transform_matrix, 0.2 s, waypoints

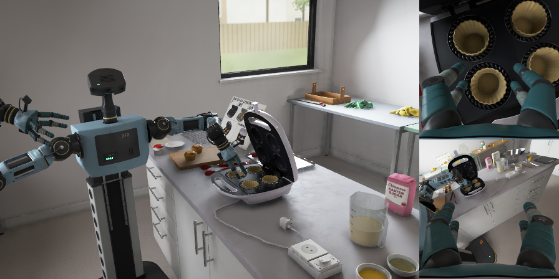R 318 -269 406, 45 79 -41, 79 -57 -22, 112, tips 19 -66 131, 19 66 131, -19 66 131, -19 -66 131. L 425 453 93, 24 42 -87, 88 -48 0, 81, tips 19 49 131, 19 -48 131, -19 -49 132, -19 49 131. Base. Camera 1547 -449 700, -79 53 -30, 56 82 -5
right matrix: 0.404 0.795 0.454 0.318 0.228 -0.567 0.791 -0.269 0.886 -0.216 -0.410 0.406; gripper: 0.112; thumb: 0.019 -0.066 0.131; index: 0.019 0.066 0.131; middle: -0.019 0.066 0.131; ring: -0.019 -0.066 0.131
left matrix: 0.422 0.875 0.237 0.425 0.766 -0.484 0.424 0.453 0.486 0.003 -0.874 0.093; gripper: 0.081; thumb: 0.019 0.049 0.131; index: 0.019 -0.048 0.131; middle: -0.019 -0.049 0.132; ring: -0.019 0.049 0.131
base: 0.000 0.000 0.000

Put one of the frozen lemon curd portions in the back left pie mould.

right matrix: 0.403 0.795 0.454 0.318 0.227 -0.568 0.791 -0.269 0.887 -0.216 -0.409 0.406
left matrix: 0.408 0.883 0.230 0.413 0.770 -0.468 0.433 0.448 0.490 0.001 -0.872 0.112; gripper: 0.057; thumb: 0.019 0.036 0.131; index: 0.019 -0.036 0.131; middle: -0.019 -0.037 0.132; ring: -0.019 0.036 0.131
